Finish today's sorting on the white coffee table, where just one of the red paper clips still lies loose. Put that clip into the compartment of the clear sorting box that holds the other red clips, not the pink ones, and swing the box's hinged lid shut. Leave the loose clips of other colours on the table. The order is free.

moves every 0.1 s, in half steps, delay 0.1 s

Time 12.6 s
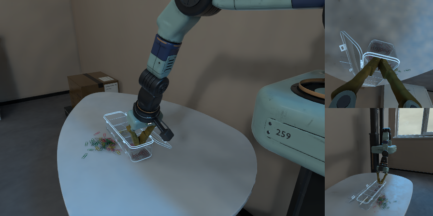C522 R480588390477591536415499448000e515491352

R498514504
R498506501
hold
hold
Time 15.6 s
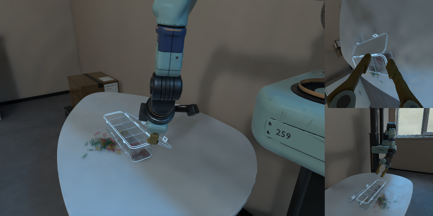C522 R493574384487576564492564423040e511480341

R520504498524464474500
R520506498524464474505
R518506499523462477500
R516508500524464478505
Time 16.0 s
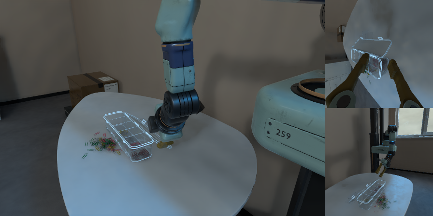C522 R497575383481567572525574438049e510484340

R517514501524466478500
R510522508524474486500
R498532520522486501500
R490534527517496513500
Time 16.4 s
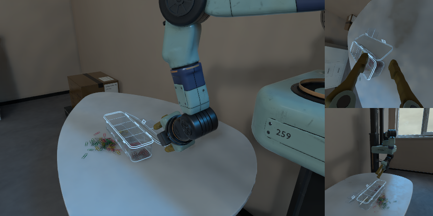C522 R500579385472557578546579459054e509493342

R492530526510502517500
R496518516506504513500
hold
R498502501
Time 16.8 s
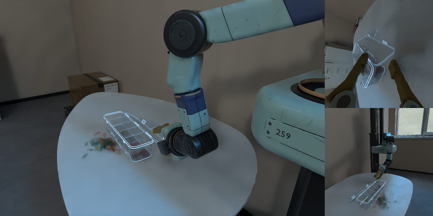C522 R498584389468548582538586465054e511505344

hold
hold
R495506510501500502500
R488514519505500504500
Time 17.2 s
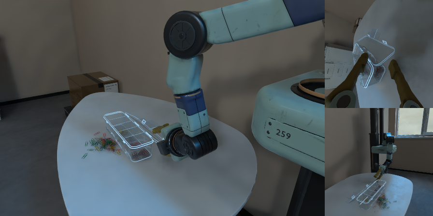C522 R498585389468548582538586465054e511506344

R486516523
R487512522504500502500
R489504521
R491498520500498500500
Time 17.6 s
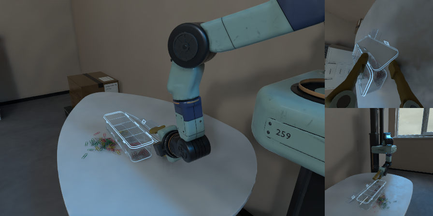C522 R495587394467544583536588468054e513510346

R498492515
R506488513497496499497
R511482510497494495500
R512478509498492489500
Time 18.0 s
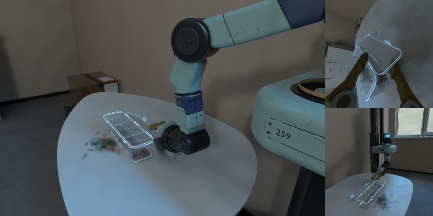C522 R495586397465546582537587467054e514508349

R509480506501488483500
R505482504503488477494
R501484502503486475500
R499486498503486475500
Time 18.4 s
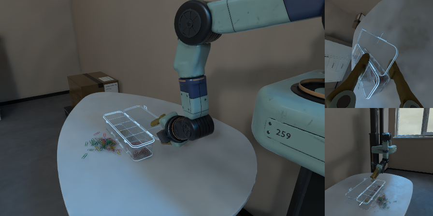C522 R497581398466550579551581471048e516502353

R499488498506484475500
R496486498506484475495
R496488498506484475500
R495490496506484475500
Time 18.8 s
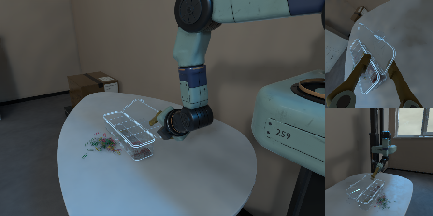C522 R496578398466554577568571480043e516496353

R497492495504482476500
R497492495504482476495
R497490495504482476500
R496490493506482475497
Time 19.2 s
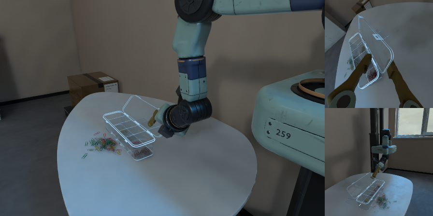C522 R496577397466557575581558492038e516492353

R496492493506482475500
R497492495504482476496
R497492495505482478500
R496492493505480478497
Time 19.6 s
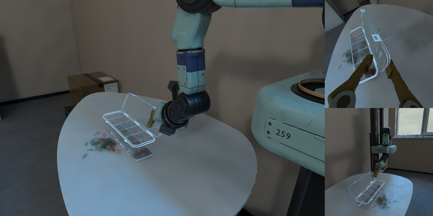C522 R495575395467561572590543506031e516489352

R495492491504480476500
R496492493503480477500
R496492493504480479500
R495492491505480478500
